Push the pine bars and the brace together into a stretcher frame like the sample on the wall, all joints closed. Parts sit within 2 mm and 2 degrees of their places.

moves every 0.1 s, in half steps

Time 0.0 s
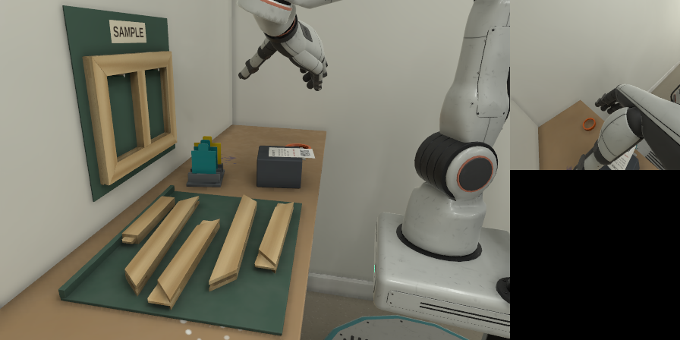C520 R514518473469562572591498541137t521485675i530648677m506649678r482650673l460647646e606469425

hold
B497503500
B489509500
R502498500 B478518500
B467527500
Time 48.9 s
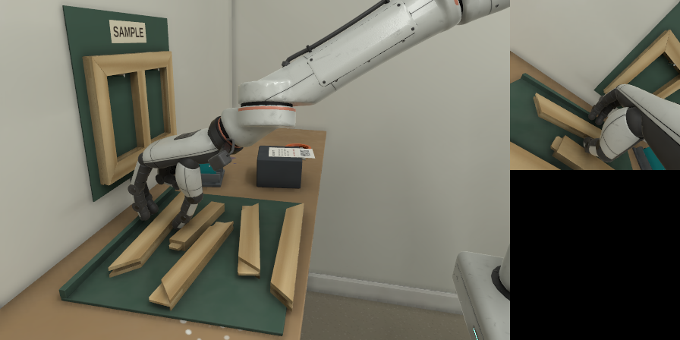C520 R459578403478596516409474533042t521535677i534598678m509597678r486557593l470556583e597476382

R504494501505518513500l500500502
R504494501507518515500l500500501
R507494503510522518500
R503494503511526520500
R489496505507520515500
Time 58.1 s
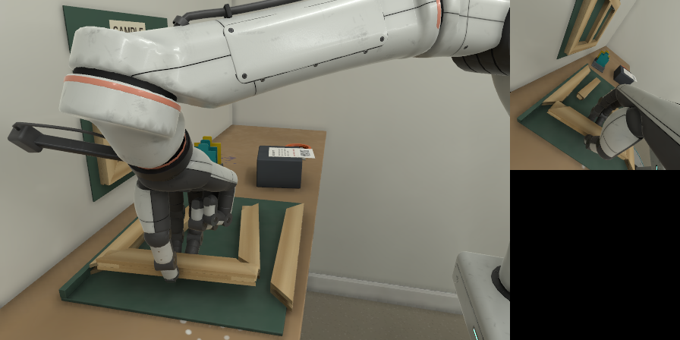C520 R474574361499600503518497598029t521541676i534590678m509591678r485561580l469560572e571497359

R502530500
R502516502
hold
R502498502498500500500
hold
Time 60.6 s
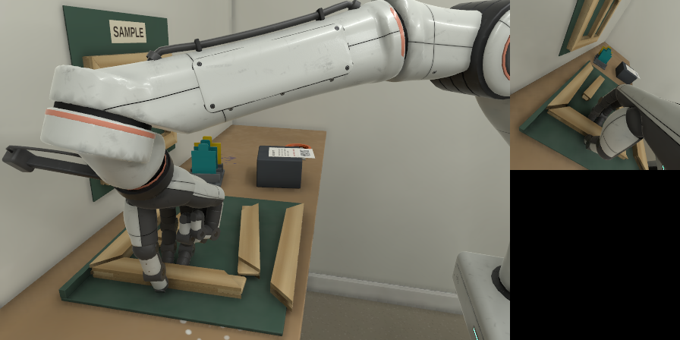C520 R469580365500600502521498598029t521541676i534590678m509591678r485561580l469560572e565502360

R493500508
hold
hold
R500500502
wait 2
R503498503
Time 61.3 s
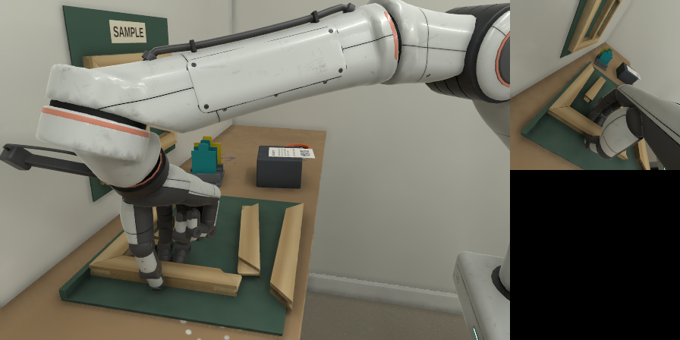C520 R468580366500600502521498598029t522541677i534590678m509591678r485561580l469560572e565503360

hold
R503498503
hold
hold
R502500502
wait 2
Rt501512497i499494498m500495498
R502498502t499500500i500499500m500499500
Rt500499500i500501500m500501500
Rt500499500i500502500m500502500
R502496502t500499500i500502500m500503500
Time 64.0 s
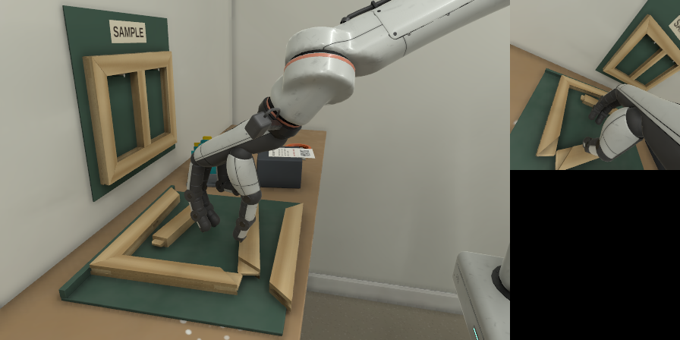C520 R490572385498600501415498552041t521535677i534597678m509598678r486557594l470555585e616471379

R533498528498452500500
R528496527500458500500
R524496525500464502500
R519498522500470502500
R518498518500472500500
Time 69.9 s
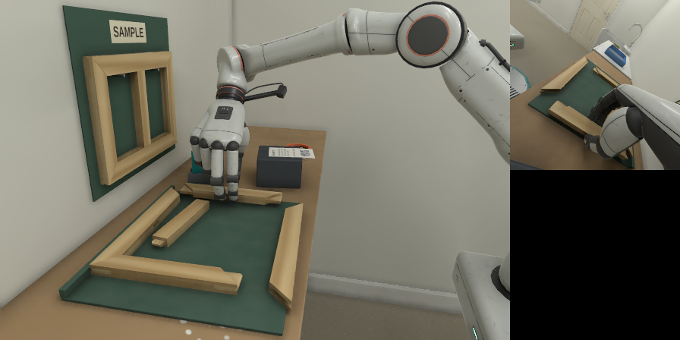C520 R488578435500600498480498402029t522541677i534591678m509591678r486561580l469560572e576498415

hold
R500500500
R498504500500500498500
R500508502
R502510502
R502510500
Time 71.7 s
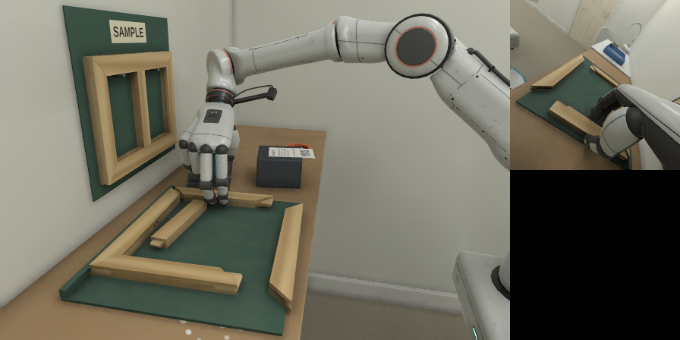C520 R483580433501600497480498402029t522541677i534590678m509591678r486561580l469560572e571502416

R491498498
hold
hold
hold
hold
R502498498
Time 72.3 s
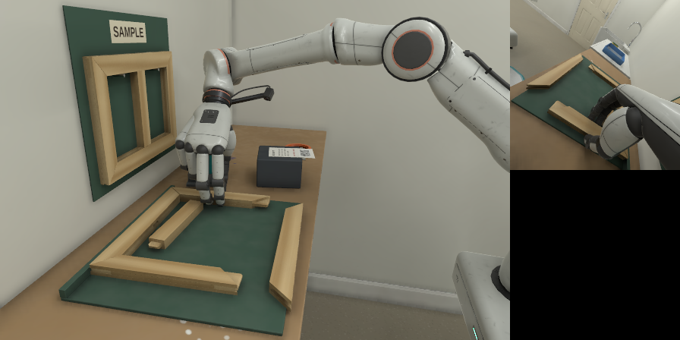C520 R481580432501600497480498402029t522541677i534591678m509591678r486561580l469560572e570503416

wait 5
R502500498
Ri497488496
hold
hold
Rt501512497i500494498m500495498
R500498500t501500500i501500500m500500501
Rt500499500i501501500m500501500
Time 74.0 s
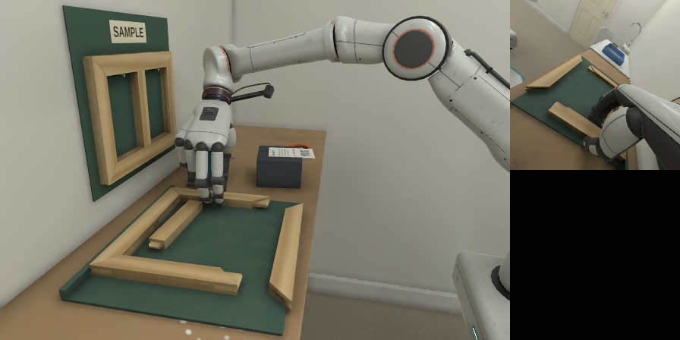C520 R481578432501600497480498402040t522536677i534596678m510597678r486559582l469558574e571503415

R499464494500508500500t500498500r500497509l501497508
R495468489500518500500m499500500r500499507l500499505
R492480481500536500500t500501500r500499505l501500505
R486490472498552502500r500500503l501500502
R484496465498564502500r500500503l501500502
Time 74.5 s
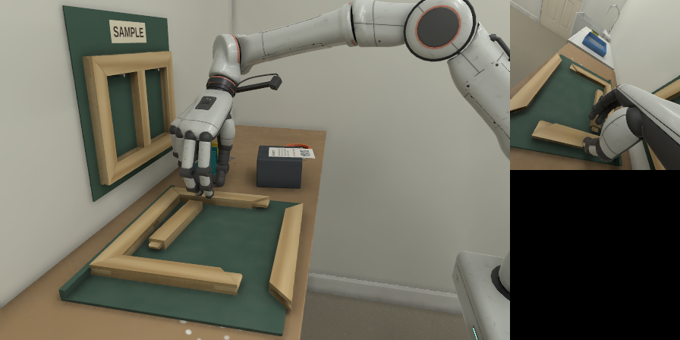C520 R478572427501600497451498413042t522535677i534598678m509598678r486557591l470557581e577495411

R481496461501570504500r500500503l500500502
R481496459501572504500l500500502
R481496459501572504500l500499502
R484498463503568503500
R484496465503564503500l501499501
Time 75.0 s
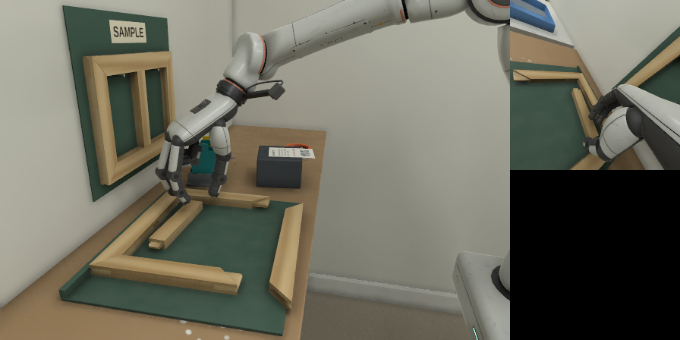C520 R473572418500600498411499454041t522535677i534598678m509598678r486557593l469556584e591481398

R487496468503556503500
R488498472503548503500
R488498474503544503500
R489498476503540503500
R491498477502536502500
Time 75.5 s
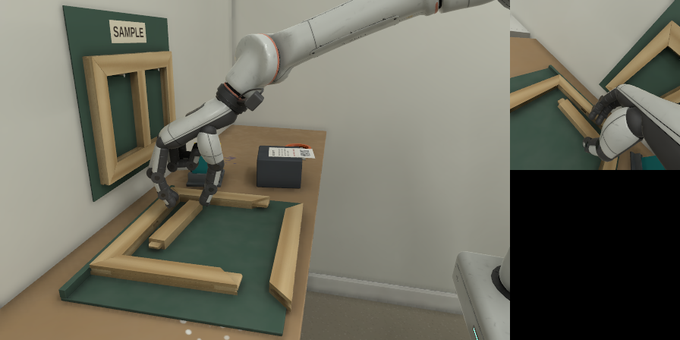C520 R469572411498600499400498502041t522535677i534598678m509598678r486557594l470555585e598476390

R491498477502536502500
R491500479502534502500
R494506483502526500500
R495512489500518500500
hold
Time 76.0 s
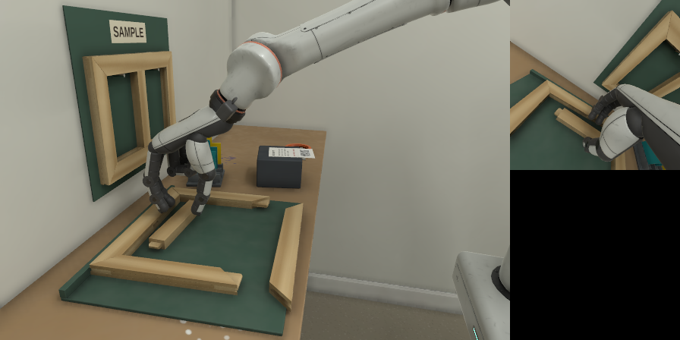C520 R467574407497600500404497526041t522535677i534598678m509598678r486557594l470555585e598476386

R502502500
R502498500
hold
R502498500500502500500
hold
hold
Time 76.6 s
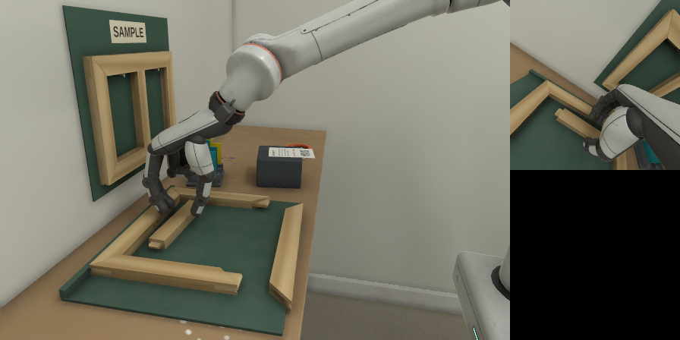C520 R467574406497600501404497528041t522535677i534598678m509598678r486557594l470555585e598476386

R501504494t500501500
R499508488502498502500t500506499i499497499m500498499l500500499
R500512490t500502500i500498500m500498500l500500501
R502512498t500505499i499498500m500498499l500500499
R510508498498500500500t499498500i500499500m500499500l500500501
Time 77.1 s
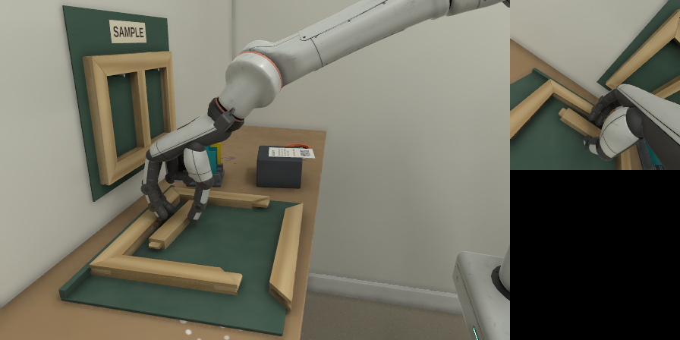C520 R466577405497600502404497527036t522539677i534596678m509596678r486557594l470555585e597476385

R520502496
R525496494500500500500
R523498495
R510500498
R498502502
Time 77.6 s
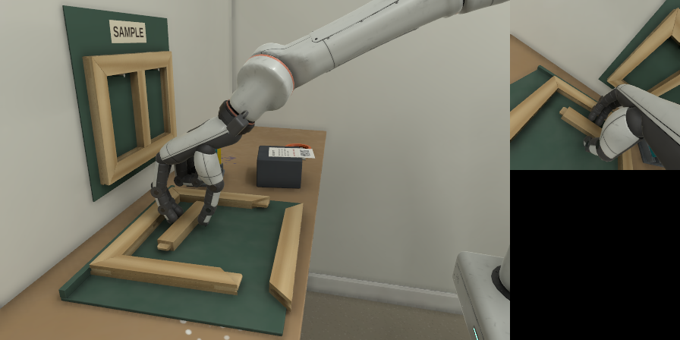C520 R471578403497600501404497527037t521537676i534595678m509595678r486557594l470555585e600475385

R495510503
R497514503
R500508500
hold
hold
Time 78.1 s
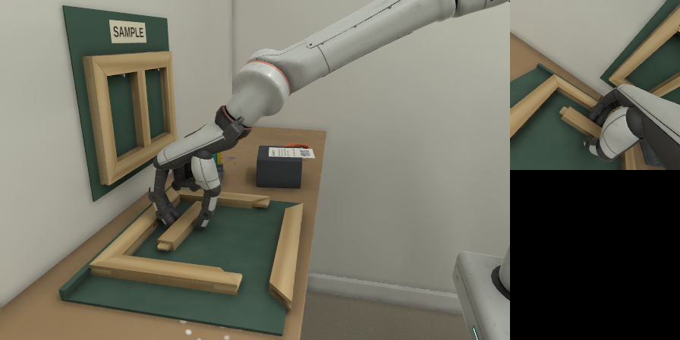C520 R469580404497600501404497527037t521537676i534595678m509595678r486557594l470555585e599476385

hold
Rt500502500i500499500m500498500
Rt500504500i500497500m500496500
Rt500504500i500497500m500496500
Rt500504500i500496500m500496500
Rt500504500i500496500m500496500
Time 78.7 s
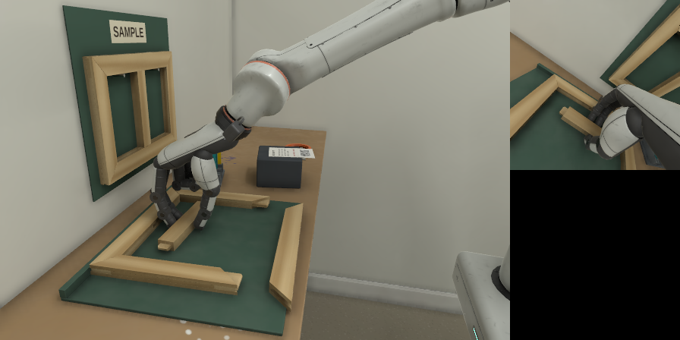C520 R469580404497600501404497527029t521541676i534592678m509591678r486557594l470555585e599476385

Rt500504500m500499500
Rt500501500i500501500
R502500502t501508497i499498499m500496498r500501498l501500498
Rt501517495i499493498m500492497r500500496l501500496
Rt502522493i499489497m500489496r500500496
R502494500r500500496l501501496
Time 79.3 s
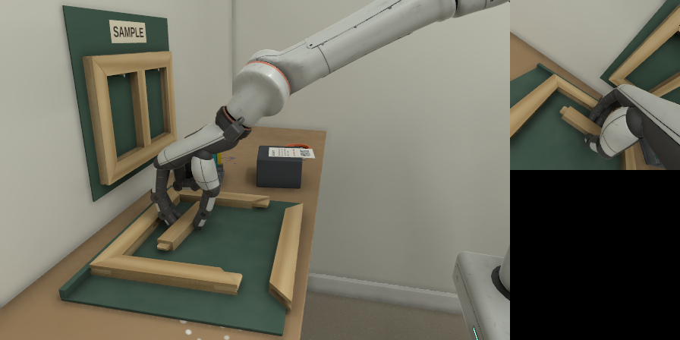C520 R470580404497600501404497527025t522544676i534590677m509589677r486557590l470556582e599476385

R502478500r500500496l501501496
R502462500r500501496
R504458499500510500500r500501496l500501497
R507466496500524500500r500501496l500501497
R509482494500536500500
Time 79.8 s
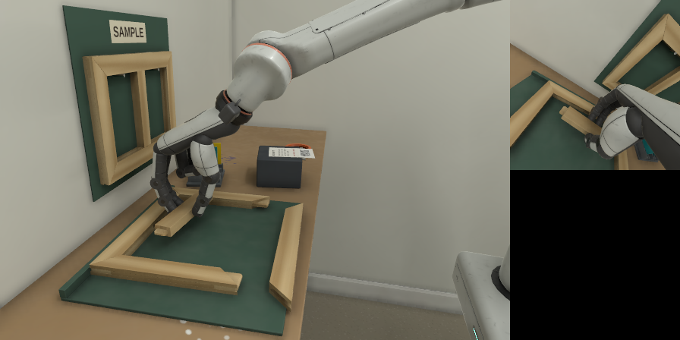C520 R470573403497600501406497535025t522544676i534590677m509589677r486558584l470557576e602474384

R511492494500544500500r499501496l500501497
R513498493502550500500
R515498493502564500500
R517498492502576498500r500502499l500501498
R518498490502584498500
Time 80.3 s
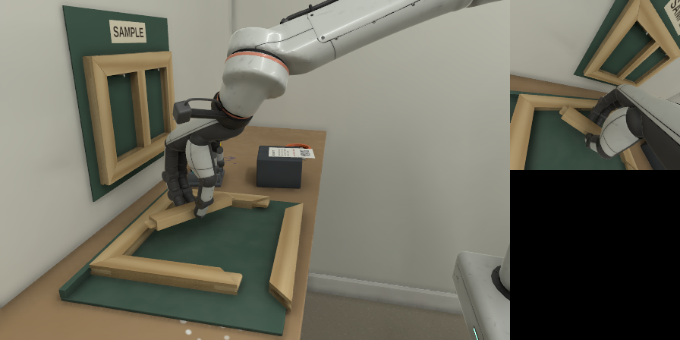C520 R474572401498600502438497579025t522544676i534590677m509589677r486559580l469559573e598476380

R518500490502584498500
R520502489500584498500r499502499
R518502490500578498500
R516508490501566496500
R513518493501548496500
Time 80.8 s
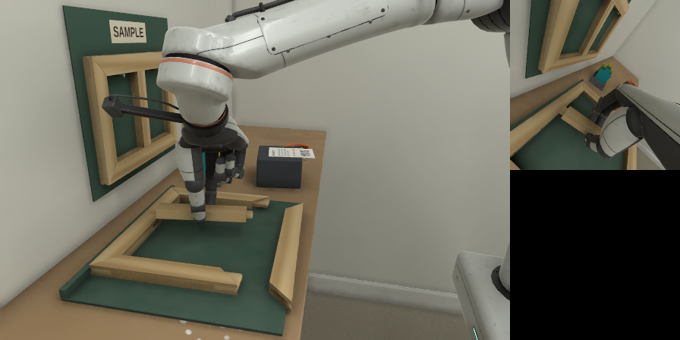C520 R478572399500600503506497600025t522544676i534590677m509589677r485561579l469559572e581485375

R507528496500528498500
R504534501
R502524502
R502510502500500498500
hold
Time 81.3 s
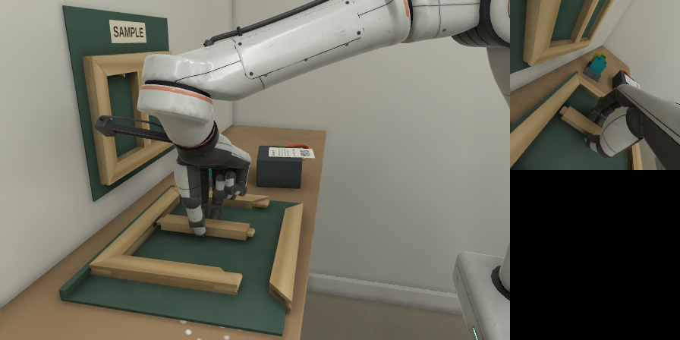C520 R479578398501600503519496598025t522544676i534590677m509589677r485561579l469559572e576488374

hold
R502498500
R502502498500496500500
R500504498
R500506500
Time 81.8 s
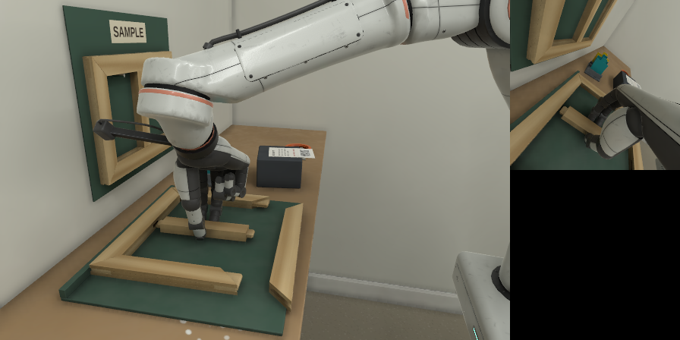C520 R478579398502600504517496598025t522544676i534590677m509589677r485561579l469559572e576489374

R500508500
R502510500
R502498502
hold
hold
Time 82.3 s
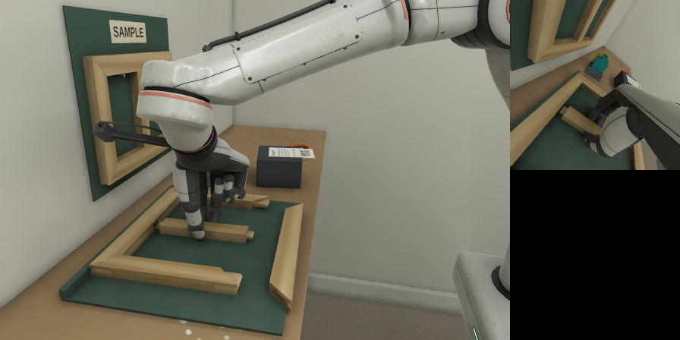C520 R478580398501600503517496598025t522544676i534590677m509590677r485561579l469559572e576489374

hold
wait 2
R494498501
R486500503
R485500505
R485498505
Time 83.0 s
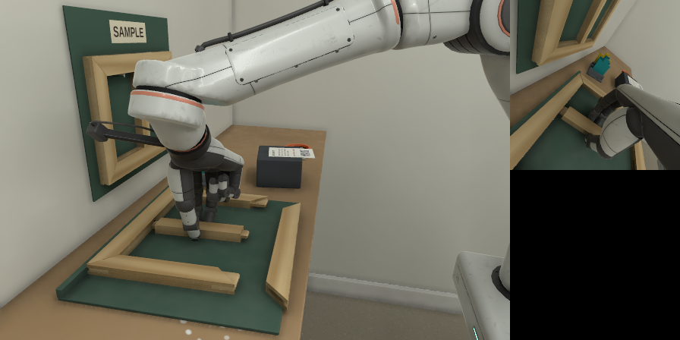C520 R475580398502600503517496598025t521544676i534590677m509590678r485561579l469559572e574491374

hold
hold
R500498502t503519495m499489496
hold
hold
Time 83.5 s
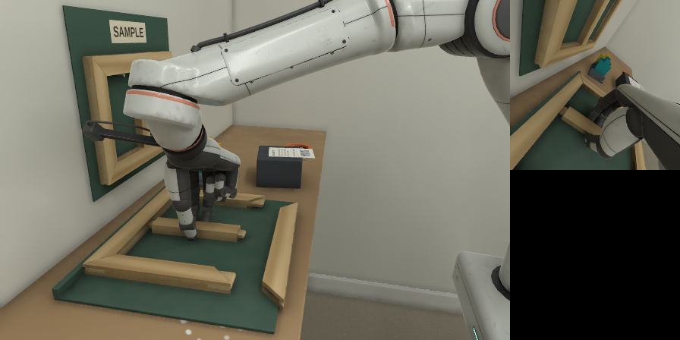C520 R474580399502600503517496598025t521543676i534589677m509589677r485561579l469559572e573491374

hold
R507498503500502500500
R509498504500504500500
R509498502
hold
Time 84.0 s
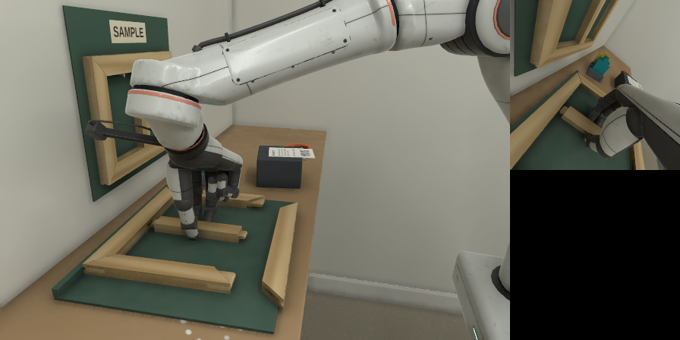C520 R475580399502600503519496598025t522543676i534589677m509589677r485561579l469559572e573491374

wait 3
R502498502
R503498503500496500500
R503500503
R502504502500498500500
R502508502t501520494
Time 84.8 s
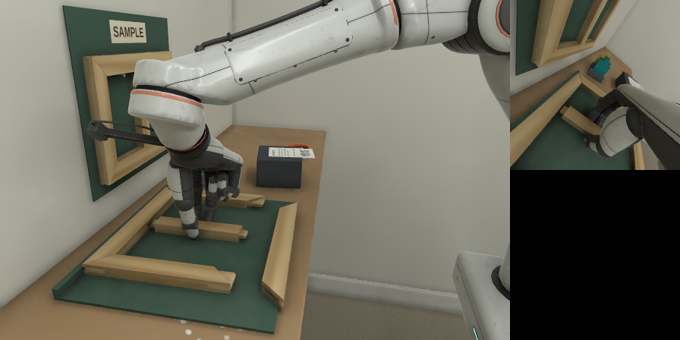C520 R475580399501600503517496599025t522543676i534589677m509589677r485561579l469559572e574491374

R502498502
hold
hold
hold
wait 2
R500498502
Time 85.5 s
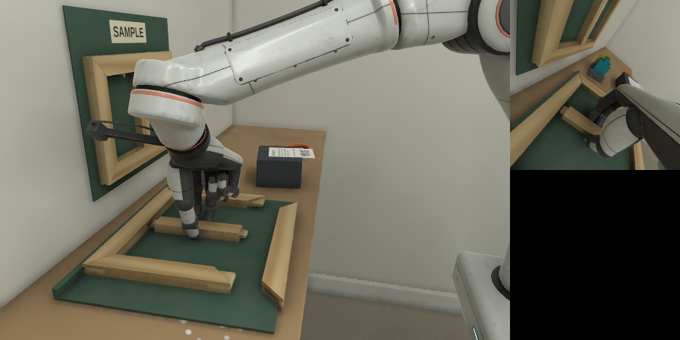C520 R475580399502600503517496599025t522543676i534589677m509589677r485561579l469559572e574491374

R496500501
R492500502
R493500504
hold
R500500502
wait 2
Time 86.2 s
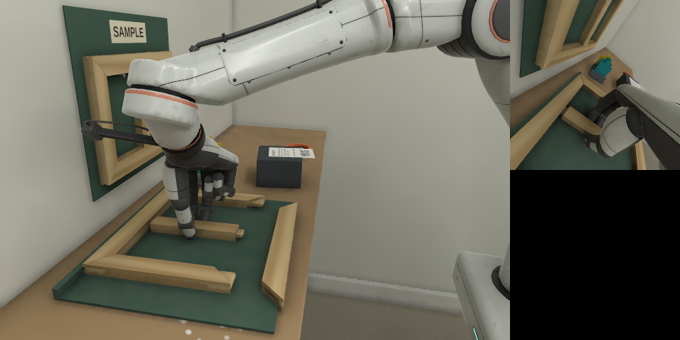C520 R474580399502600503517496599025t521543676i534589677m509589677r485561579l469559572e572492374

hold
R495500503500502502500
R487500505
R491500504500502500500
hold
R500498502
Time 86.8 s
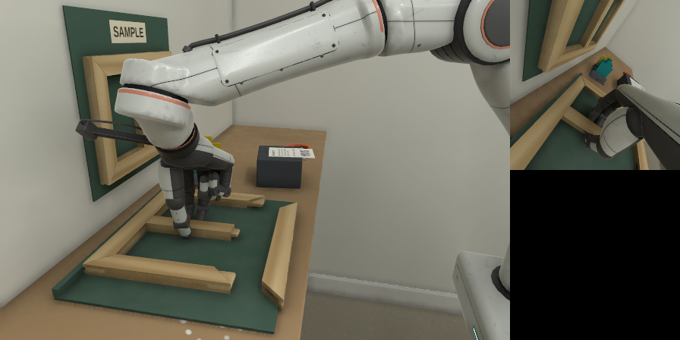C520 R472580400501600503518496598025t521543676i534589677m509589677r485561579l469559572e570493374

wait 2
Rt501515496i499493498m500492497
Rt500505499i500498499m500497499
Rt500499500i500501500m500501500
R500496500t500499500i500501500m500501500
Rt500498500i500502500m500502500
R502494502t500498500i500502500m500502500
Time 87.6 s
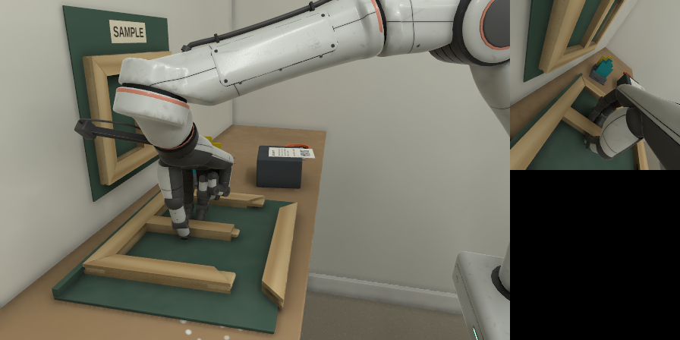C520 R471580400501600503518496598030t521541676i534592677m509591678r485561579l469559572e570494374

R504482501t500495500i500506500m500506500r500499502l500499502
R504468501m500506500
R510464500498494500500r500497508l501497507
R520468500498482500500r500498505l501498504
R537478502500466502500r501496506l501498508
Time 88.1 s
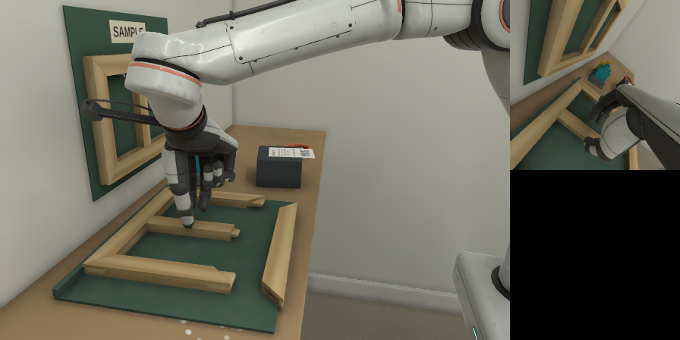C520 R473573400501600503512497599040t521536676i534597677m509597678r486558586l469556578e575489374

R551490501500450502500t501499500r501497505
R561496499498440500500l501499506
R567498498498434500500r500500503
R569496497498434500500
R571498499498434500500r499501502
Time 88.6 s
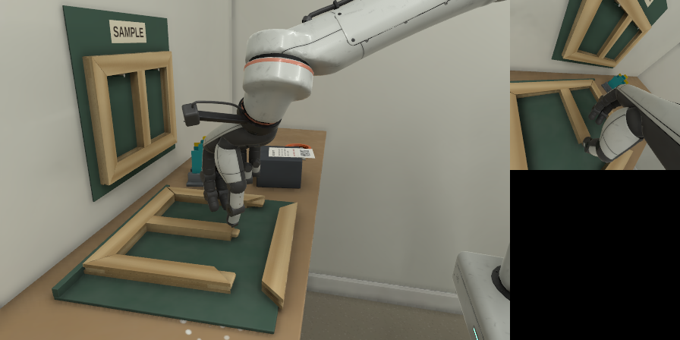C520 R490572399500600502452498588041t522535676i534597678m509598678r486556592l470555584e605473378

R569496499498434500500
R567498499498434500500r500501502
R561496499498440498500r500501501
R555498500498446498500
R549498501498452498500
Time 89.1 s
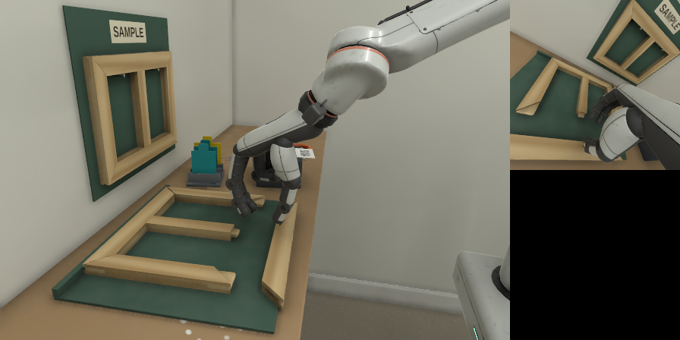C520 R507572398500600500412500548041t522535676i534597678m509598678r486557594l470555585e632469381

R543498501498458498500
R537498500498462498500
R531502501498468500500
R523510501498476500500
R515512501498486498500
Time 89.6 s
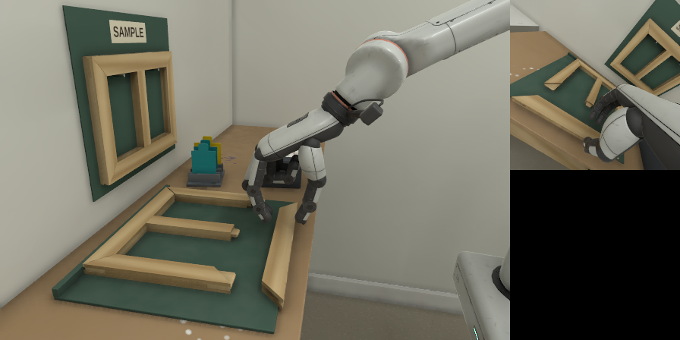C520 R515574398500600500402500520041t522535676i534597678m509598678r486557594l470555585e642470379

R507508503500494498500
hold
R502500500
hold
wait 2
R500502500t500501500i500501500
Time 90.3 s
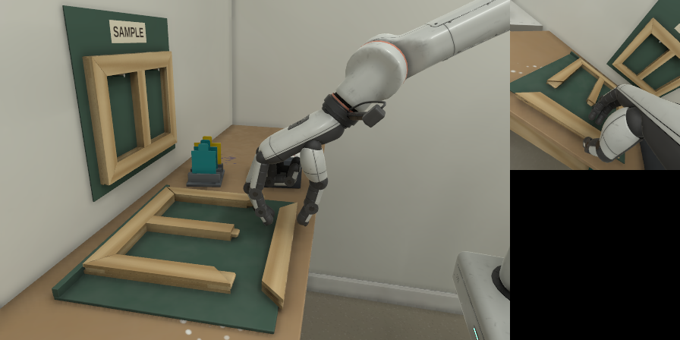C520 R516574398501600500402501519041t522535676i534597678m509598678r486557594l470555585e642470379

R500506500t500507499i499498500m500496499r500501498l501501498
R500508500t500501500i500501500m500499500r500501500l501500500
R502510500t500508499i499496500m500496499r500500498l500500498
R502510500t500498501i500500501m500501501r500500501l500500501
R500510502t500502500i500499500m500498500
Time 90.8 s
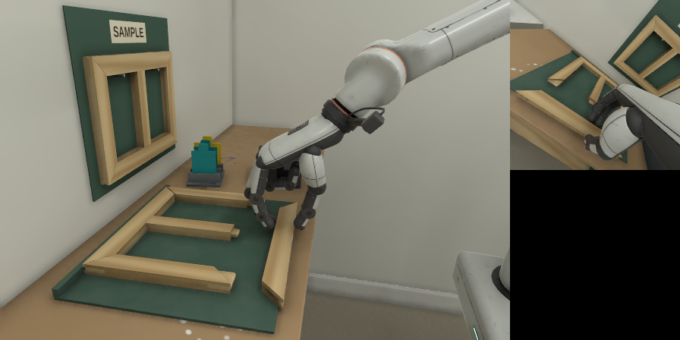C520 R516577398501600500402501519033t522541676i533596678m509595677r486557592l470555583e641470379

R500508502t500496501m500502501
R500508502t500497500m500501500r500500501
R502508500
R502510500
R500508500
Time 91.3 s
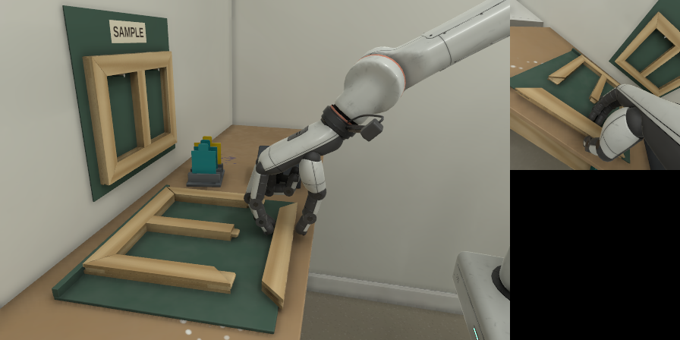C520 R516580398501600500402501519038t521537676i533596678m509596678r486557594l470556585e640470379

hold
hold
hold
Rt500505500i500497500m500495500
hold
Ri500497500m500495500
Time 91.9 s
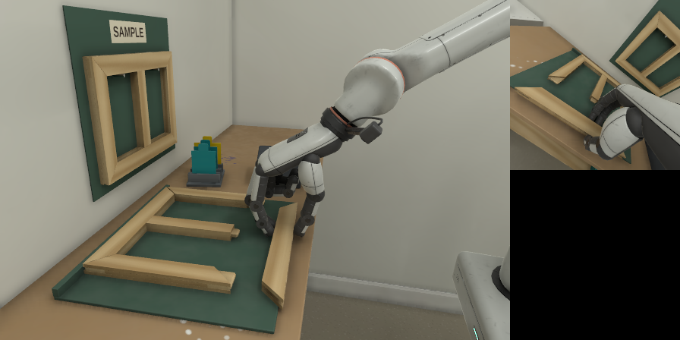C520 R515580398501600500402501519032t521540677i534593678m509593678r486557594l470556585e639470379

Rt500499500i500497500m500501500
Ri500496501m500501500
Rt500503499i500501500m500498499
Rt501513497i499497499m500493498r500500497l500500498
Rt502521495i499494498m500490497r500500496l501500496
R497500505t502523494i499490497m499489496r500500496
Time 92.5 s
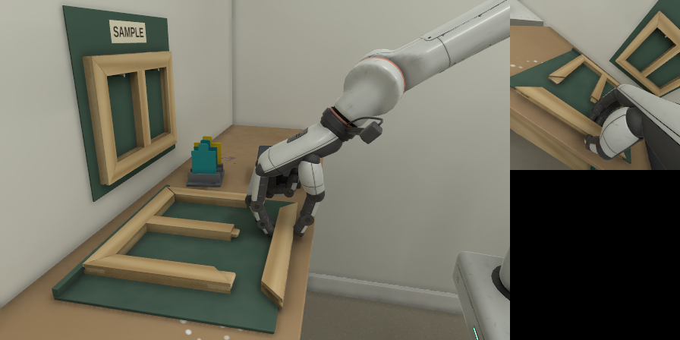C520 R515580398501600500402501519030t522541676i533592678m509592678r486557591l470556583e639470379

R490500510t502521494r500500496l501501496
R481500516i499489497m499488496r500500496l501501496
R472498523i499490497r500500496
R468498523r500501496l500501497
R474498520t501521494r500501496l500501497
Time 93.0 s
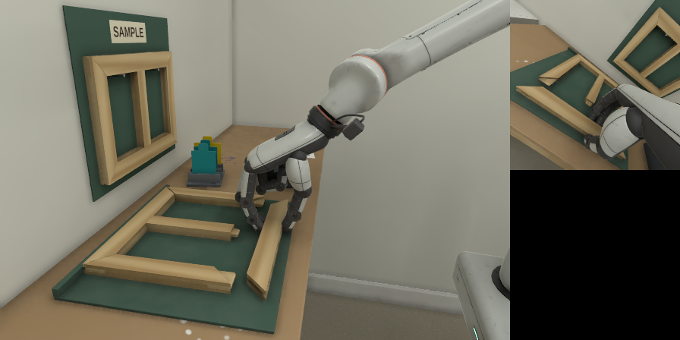C520 R510580402501600500402501519029t522542676i534592678m509591678r486557585l470557577e632469380

R483500514
Rr499501497l500501497
hold
Rr499502498l500501498
hold
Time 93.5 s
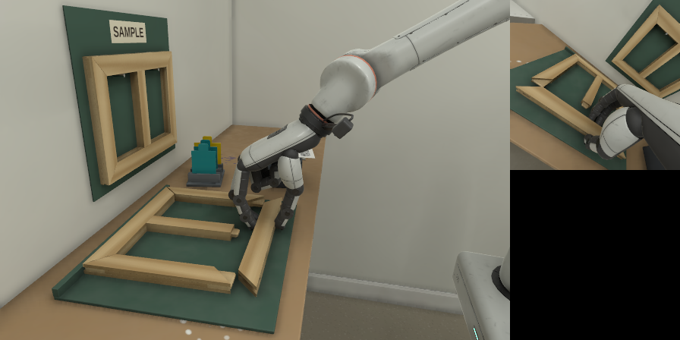C520 R507580404501600500402501519029t522542676i534591678m509591678r486558581l469559573e630469381

hold
Rr500502499
R500504502
R500508502
R500498500
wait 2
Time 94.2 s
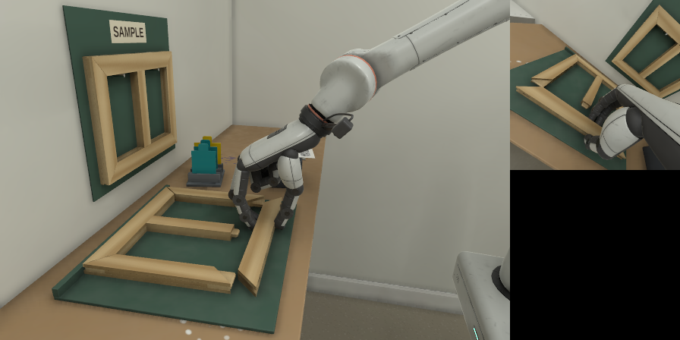C520 R507580404501600500402501519029t522541676i534591677m509591678r486561580l469559572e630469381

hold
R502500502
hold
hold
R492500502
R480500504
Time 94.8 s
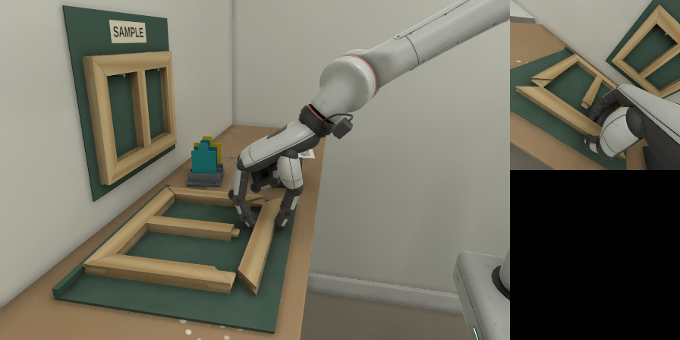C520 R507580404501600500402501519029t522541676i534591677m509591678r486561580l469559572e629469381

R470500504
R468500505
R470500504
R476500503
R486500503
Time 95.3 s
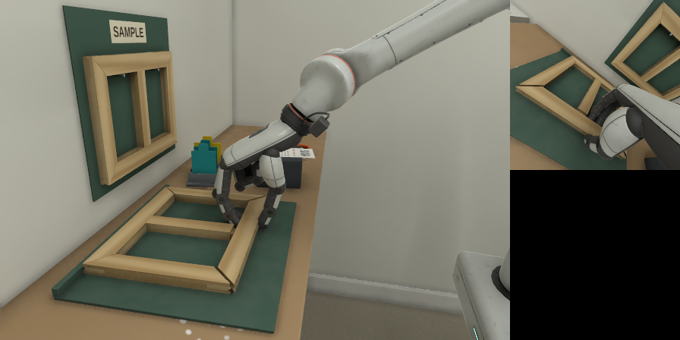C520 R499580405501600500402502519029t522541676i534591677m509591678r486561580l469559572e622470383

R494500501
hold
hold
R502500500498500500500
hold
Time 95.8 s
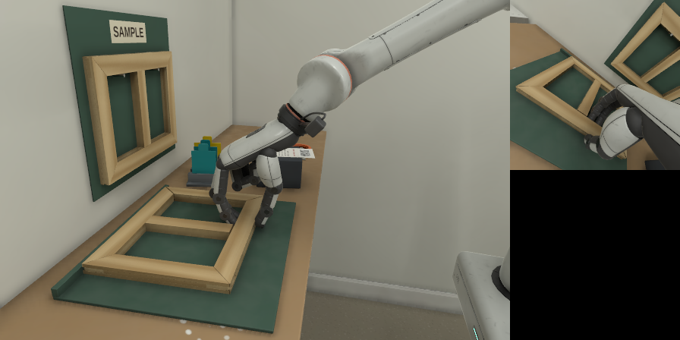C520 R498580405501600500402501519029t522541676i534591677m509591678r486561580l469559572e621470383

hold
R500500502
R498498502
R498498500
hold
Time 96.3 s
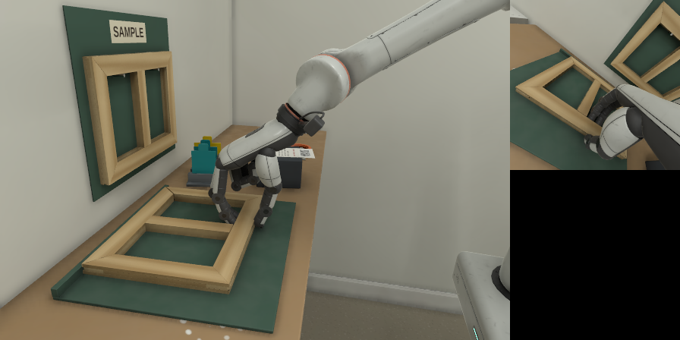C520 R498580405501600499402501519029t522541676i534591677m509591678r486561580l469559572e621470383

hold
R502500502
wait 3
R500500500
Rt500516496i499493498m500492497
Rt500506499i500498499m500497499
R502500500t500499500i500501500m500501500
Rt500499500i500501500m500501500
Rt500498500i500502500m500502500
Rt500498500i500502500m500502500
Rt500496500i500504500m500504500
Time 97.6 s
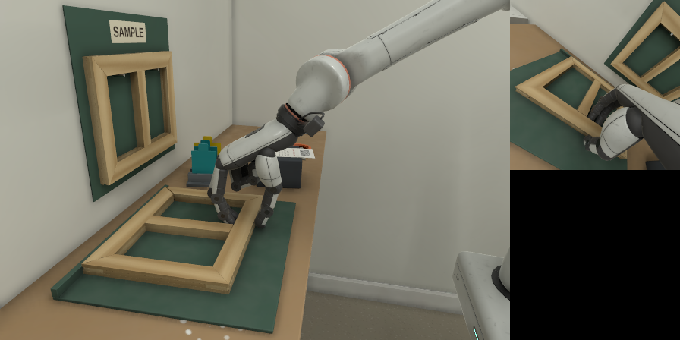C520 R497580405501600499402501519034t521539677i534594677m509593678r486561580l469559572e621470383

Ri500502500m500505500
Rt500497499
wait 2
Rt500501500
Rr501500500l499500500
R502496502m499501501
